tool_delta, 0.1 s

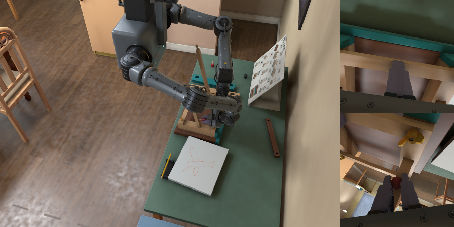R 166 1317 1097, -55 68 48, -15 49 -86, 18. L 259 1362 1192, -1 100 0, -33 0 -94, 0. Base. Camera 1464, -2 75 66, 100 2 0

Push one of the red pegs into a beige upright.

R491500513501499500482 L500500512500500500500 B500500500
